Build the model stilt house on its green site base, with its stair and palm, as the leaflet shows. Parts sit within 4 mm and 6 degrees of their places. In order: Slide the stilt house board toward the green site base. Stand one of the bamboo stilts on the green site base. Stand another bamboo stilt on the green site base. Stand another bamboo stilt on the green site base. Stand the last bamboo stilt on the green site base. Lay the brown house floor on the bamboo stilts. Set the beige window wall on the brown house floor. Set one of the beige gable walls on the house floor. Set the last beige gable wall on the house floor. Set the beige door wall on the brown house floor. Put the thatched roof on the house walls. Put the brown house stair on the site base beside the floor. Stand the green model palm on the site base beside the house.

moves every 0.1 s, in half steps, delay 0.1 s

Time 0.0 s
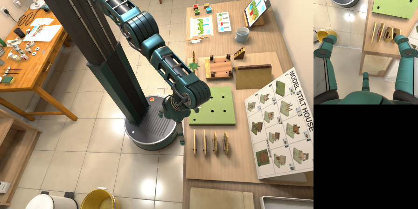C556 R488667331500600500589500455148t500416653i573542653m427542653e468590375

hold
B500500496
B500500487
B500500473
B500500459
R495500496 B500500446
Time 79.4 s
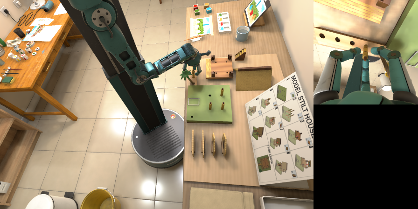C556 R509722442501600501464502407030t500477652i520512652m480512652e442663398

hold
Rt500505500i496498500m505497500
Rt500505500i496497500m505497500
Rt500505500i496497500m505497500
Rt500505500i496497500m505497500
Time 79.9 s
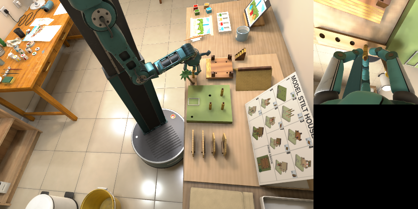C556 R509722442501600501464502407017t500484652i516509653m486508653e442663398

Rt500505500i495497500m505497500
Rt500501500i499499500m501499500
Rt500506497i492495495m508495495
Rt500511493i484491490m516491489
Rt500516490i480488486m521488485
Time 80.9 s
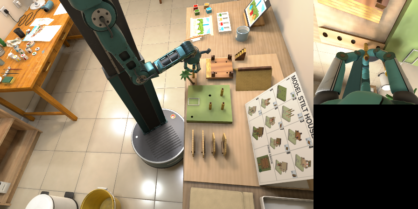C556 R510715442501600501463501407008t500489651i512507652m490506652e443663398

R544420468499524502500
R547430443499530504500
R547450423499532504500
R544472408499534502500
R539496402498534499500
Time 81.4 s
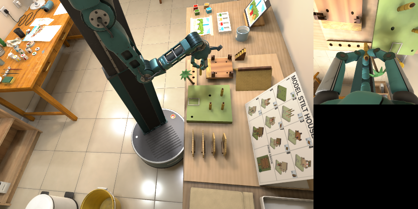C556 R521700426499600501441500419008t500489651i512507652m490506652e450662398

R533518400497534498500
R527534408497530498500
R524546418498528496500
R518550439500520497500
R510550467498512499500
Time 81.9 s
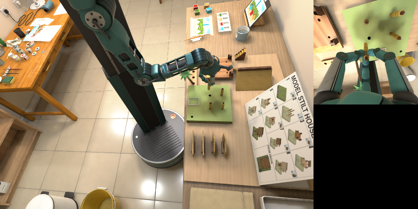C556 R528709404500600501422501437008t500489651i512507652m490506652e449662394

R504536488
R500518497
hold
R499500502
hold
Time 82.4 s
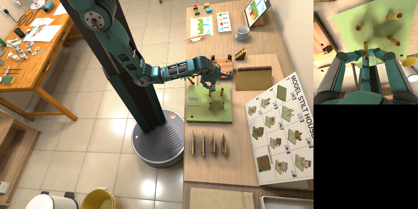C556 R529714402501600500421501439008t500489651i512507652m490506652e449662394

hold
R502502504497500500500
R502506507494500501500
R502510504
R500516500
R500520500
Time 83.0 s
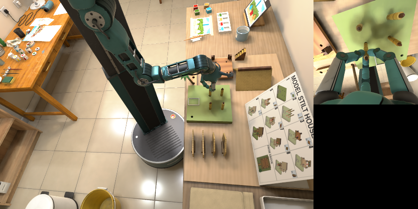C556 R529715403500600497421499439008t500489651i512507652m490506652e449662394

R500524500
R500522500
R500520500
R500514500
R500510500
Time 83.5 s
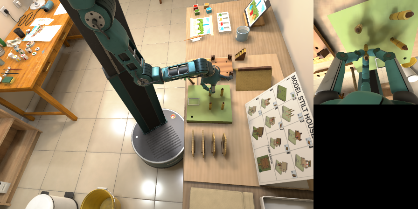C556 R529720403501600497421499439008t500489651i512507652m490506652e449662394

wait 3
R500502500t500507496i490494494m510494494
Rt500501500i499500500m501500500
Rt500499500i501500500m499500500
R500496500t500498500i501501500m499501500
R500474500t500498499i501501499m499501499
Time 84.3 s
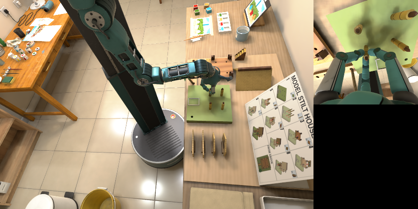C556 R529721403501600497421499439011t500488652i513508652m488507653e449662394

R501446506t500498499i502501499m498501499
R507434528502496501500t500492501i507504500m492505500
R514438555503492502500t500492501
R522464581504488505500i504502501
R526492599502484507500t500497500
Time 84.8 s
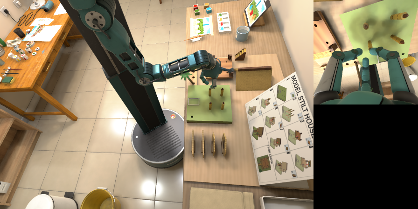C556 R530709409500600498423499437025t500480652i519511652m482510652e452662395

R527510610502482507500
R527516610504484505500
R524516608504484505500
R523518607504484505500
R519528602504486505500
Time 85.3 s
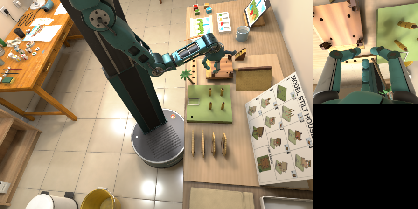C556 R537711436495600500433496426030t500477652i520512653m480512652e465657404

R514538588505488504500
R507548558
R501550526
R496534505
hold
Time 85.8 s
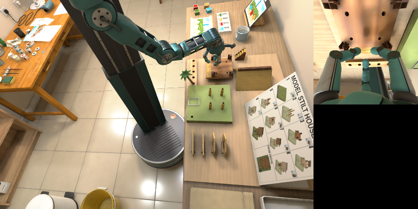C556 R540721455491600501439495421030t500477652i520512653m480512652e475650413

R500502497
hold
hold
hold
hold
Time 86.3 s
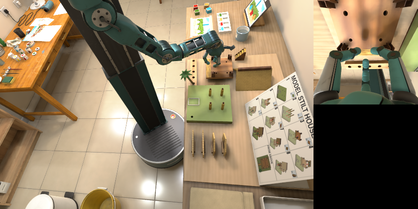C556 R540723454492600501439496421030t500477652i520512653m480512652e475651413

Rt500494502i505503501m495503501
Rt500470505i525515504m475514504
Rt500441498i552530498m448530498
Rt500432487i558534490m439535489
Rt500449482i552530480m449530480
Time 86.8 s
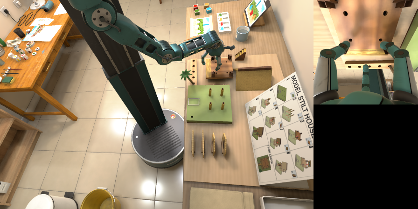C556 R540723454492600501439496421136t500422652i564537654m434538654e475651413

Rt500470484m471517483
hold
Ri505503496
Rt500496495
hold
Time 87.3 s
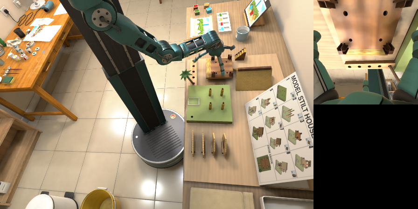C556 R540723454492600501439496421148t500392637i595555637m406554638e475651413

Rt500500499
R500508500
R497526500499498502500
R494544501
R494552501
R494550501
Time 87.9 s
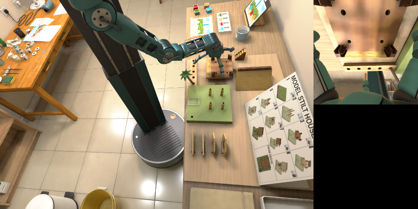C556 R539729454491600501440495420148t500392635i595555637m406554638e477649414

R497538500
R497524500
R500510500
hold
hold
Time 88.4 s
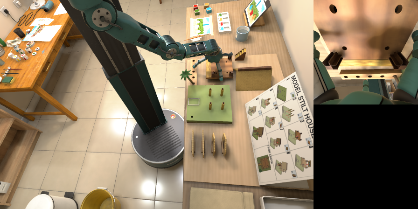C556 R538736455491600501440495420148t500392635i595555637m406554638e480646416

hold
Rt500505505i495497503m505497503
Rt500511509i490494507m510494507
Rt500512509i489494507m511494508
Rt500512509i491495507m510494508
R498500499t500498498i503502497m510494507
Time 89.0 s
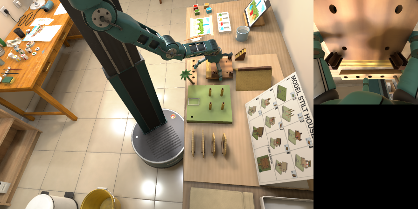C556 R538736455491600501440495420148t500400642i589551641m414550643e480646416

Ri503502498m511494507
Rt500505502i497498502m504497502
Rt500511506i489494507m509495503
Rt500516508i483490509m514492504
Rt500513506
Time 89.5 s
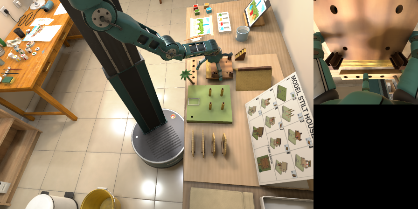C556 R538736455491600501440495420148t500401643i590552641m426543651e480647416

R500492500t500516507i481489509m511493503
R500476500m507496502
R497456498t500515507
R486440492502502501500
R475430476
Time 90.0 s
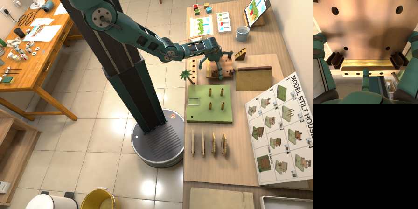C556 R538730454491600501440495420148t500403645i589551641m442533656e474651413

R472426454
R477428433
R490434420499500502500
R509442414499502502500t500514506i480489510
R529450412498504503500
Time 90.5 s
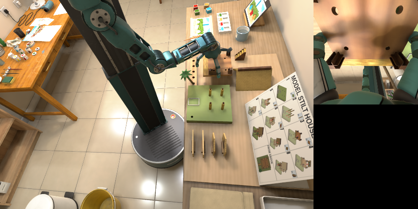C556 R532714442490600502439496421148t500403645i589551641m443533656e465657405

R535460409498504503500
R530470403
R510482400t500513505i479489510
R488490399498498499500
R463500405500496497500
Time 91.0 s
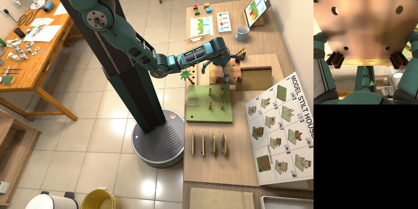C556 R538704415489599501437494422148t500402644i588551641m443533656e467657395

R443506413500494497500i479489510
R432514427
R433524440497496498500
R446534455
R468540473
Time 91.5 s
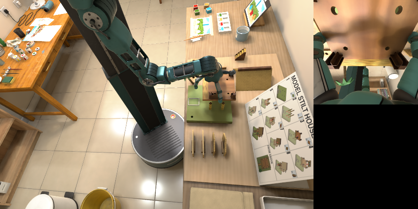C556 R525707396491600501440495420148t500402644i588551641m443533656e455661391

R486534489500500500500
R497518498
hold
Ri479488510
hold
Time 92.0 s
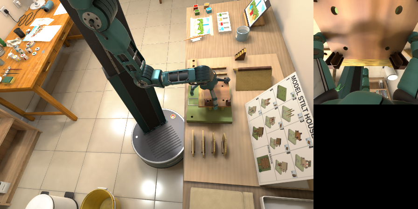C556 R520714392491600500440495420148t500402644i588551641m443533656e450662391

R502500501
R504500501502502501500
R504502501503502502500
R504508501
R500514500
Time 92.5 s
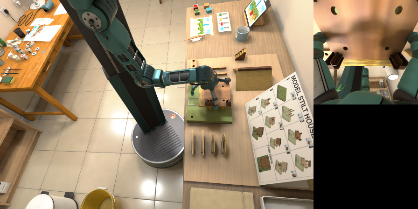C556 R521715393490599502440495420148t500402644i588551641m443533656e452662391

R500514500
R497512500
R499510502t500513506i478488511
R500508500
R500504500
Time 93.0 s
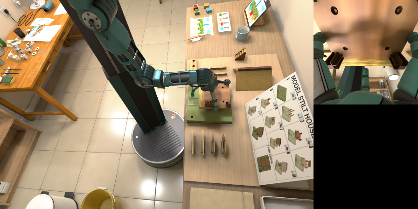C556 R521718393490599502440495420148t500401644i587550642m443533656e451662391

hold
hold
R500500500
R500502500t500511505i483490508
Rt500504502i494496504
R500502500t500499500i501500500
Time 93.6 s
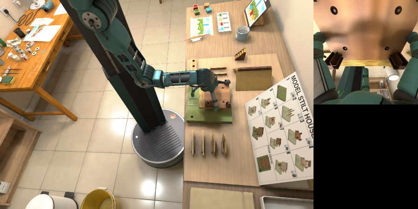C556 R521718393490600502440496420148t500401643i587550642m443533656e451662391

Rt500499499i501501499m499501500
R500500500t500499499i501501499m498501500
R500498500t500499498i501501499m497502500
R500496500t500497497i504503498m493504500
R500490500t500493494i506504497m480512492
